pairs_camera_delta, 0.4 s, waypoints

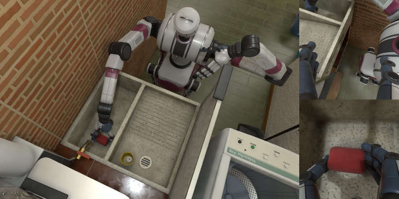R -285 238 1208, -20 82 54, -95 -29 8, 63, tips 0 -45 145, 23 33 147, 0 37 147, -23 34 147. L 260 -187 1011, -71 17 69, 14 -92 37, 126, tips 0 76 145, 23 -74 147, 0 -74 147, -23 -74 147. Camera 1253, 5 -40 -92

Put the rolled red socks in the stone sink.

R: position x=+0 y=+0 z=+0 rotation rx=+0.1 ry=+0.0 rz=+0.1 grip=+17 thumb thumb_x=+0 thumb_y=-10 thumb_z=+0 index index_x=+0 index_y=+13 index_z=-1 middle middle_x=+0 middle_y=+11 middle_z=-1 ring ring_x=+0 ring_y=+12 ring_z=-1 | L: position x=+0 y=+0 z=+0
